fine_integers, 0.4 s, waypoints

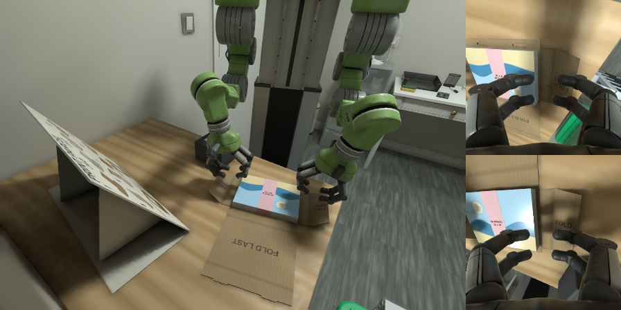R 375 -132 51, 2 27 -96, -9 -96 -27, 32, tips 18 -27 131, 18 21 129, -18 21 128, -18 -27 130. L 398 96 51, -3 -27 -96, 9 96 -27, 33, tips 18 27 130, 18 -22 129, -18 -22 129, -18 22 129. Base. Camera 872 -38 468, -81 -16 -56, -21 98 3
37489,-13250,5093,-28682,1350,-161,3162,1843,-2670,13051,1842,2092,12869,-1842,2054,12848,-1842,-2654,13031,39763,9649,5113,-1470,-30936,4306,3258,1843,2669,12989,1842,-2188,12898,-1842,-2187,12898,-1842,2233,12871,0,0,0

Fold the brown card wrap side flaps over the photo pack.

37187,-16867,3401,-29173,1365,-187,3714,1843,-2673,13049,1842,2685,13004,-1842,2654,13048,-1842,-2642,13042,40085,13299,3377,-1478,-31041,3525,3770,1843,2639,13094,1842,-2749,13064,-1842,-2748,13064,-1842,2713,13057,-15,-16,-1
